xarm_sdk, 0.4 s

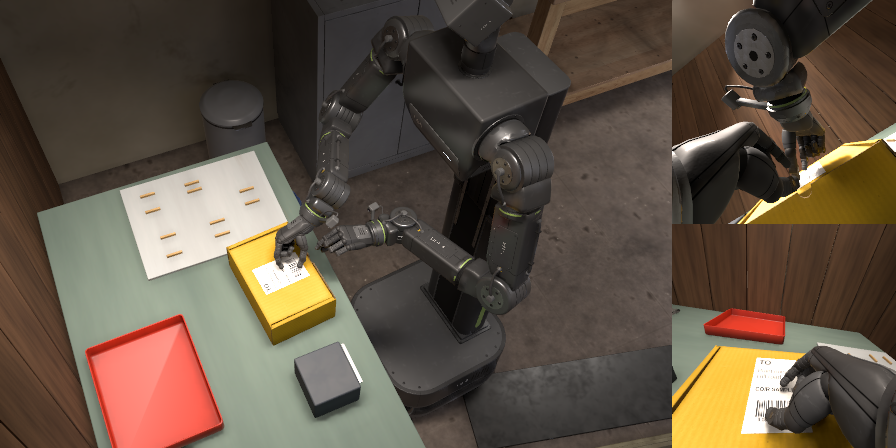R 488 -13 102, 25 47 -85, 93 -37 6, 18, tips 13 18 104, 13 61 105, 5 37 62, -8 33 55, -18 33 50. L 404 -11 117, 81 -19 -55, -57 -4 -82, 5, tips 13 -26 104, 13 -52 105, 5 -37 62, -8 -33 55, -18 -33 50. Base. Camera 866 814 1547, -30 -50 -82, -88 48 3
right.set_servo_cartesian([487.6, -13.0, 102.5, 175.9, -31.8, 70.1])
right.set_gripper_position(189)
right.move_thumb(12.5, 18.1, 104.5)
right.move_index(12.5, 60.6, 104.9)
right.move_middle(5.5, 36.6, 62.1)
right.move_ring(-8.0, 33.4, 55.3)
right.move_little(-18.1, 32.6, 49.9)
left.set_servo_cartesian([404.3, -10.6, 117.2, -123.7, -8.2, -97.8])
left.set_gripper_position(56)
left.move_thumb(12.9, -26.5, 104.2)
left.move_index(13.2, -52.0, 105.3)
left.move_middle(5.4, -36.7, 62.3)
left.move_ring(-7.9, -33.4, 55.2)
left.move_little(-17.6, -32.8, 49.6)
base.move(0.0, 0.0, 0.0)

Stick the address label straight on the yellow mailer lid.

right.set_servo_cartesian([488.0, -13.1, 121.5, 175.7, -31.9, 70.2])
right.set_gripper_position(197)
right.move_thumb(13.0, 17.6, 104.4)
right.move_index(12.4, 60.6, 104.9)
right.move_middle(4.7, 36.6, 62.1)
right.move_ring(-8.0, 33.6, 55.4)
right.move_little(-18.0, 32.6, 49.5)
left.set_servo_cartesian([403.2, -11.1, 117.8, -123.6, -8.2, -97.8])
left.set_gripper_position(55)
left.move_thumb(12.5, -26.0, 104.7)
left.move_index(12.9, -51.5, 105.4)
left.move_ring(-8.0, -33.6, 54.9)
left.move_little(-17.4, -32.9, 49.6)
base.move(0.1, 0.1, 0.0)
